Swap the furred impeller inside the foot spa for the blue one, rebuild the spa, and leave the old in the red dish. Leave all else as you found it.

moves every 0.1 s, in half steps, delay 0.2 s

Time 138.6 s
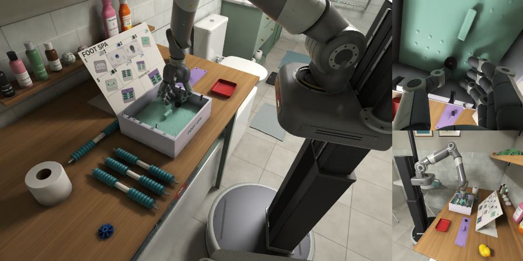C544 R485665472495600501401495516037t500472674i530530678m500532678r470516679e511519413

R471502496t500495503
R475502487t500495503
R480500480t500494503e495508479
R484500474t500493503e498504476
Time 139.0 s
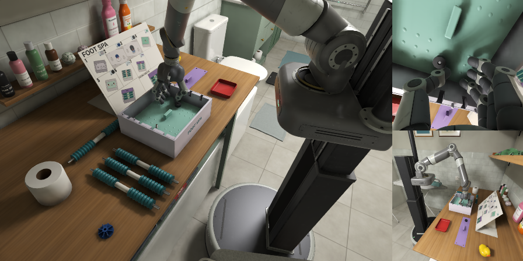C544 R479665473495600501401495515037t500472675i530530678m500532678r470516679e510522412

R491502471t500492503e500502480
R498502469t500490502
R505504469t500489501
R511504471t500487500
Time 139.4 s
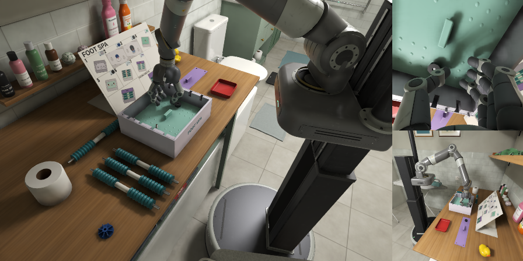C544 R475664467495600501401495515038t500471677i530530678m500532678r470516679e509522407

R519504474t500488500
R526502482t500489500
R530502490
R532502501t500495501
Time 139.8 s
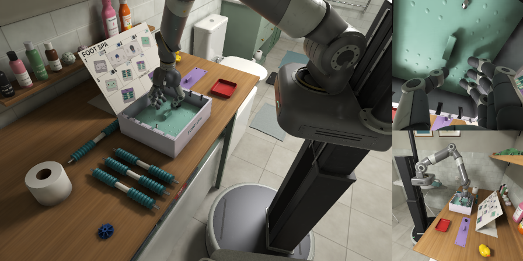C544 R478665461495600501401495516042t500467675i530530678m500532678r470516679e511520404

R530500507t500501501
R525500513t500509501
R523500516t500510500
R523500519t500511499
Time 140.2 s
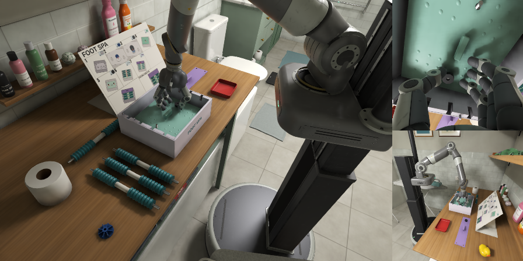C544 R484665462495600501401495516045t500464676i530530678m500532678r470516679e512518406

R524498522t500513498
R515498516t500512497
hold
Rt500503497
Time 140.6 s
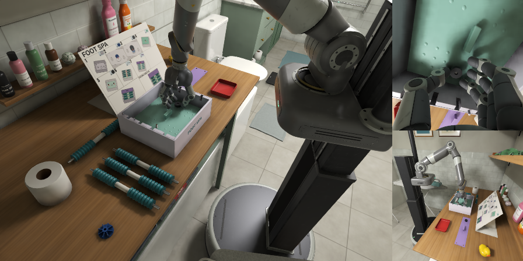C544 R489665466495600501401495516036t500473676i530530678m500532678r470516679e513516410

Rt500497498
R496500502t500492499
R491500513t500489500
R485500524t500487501
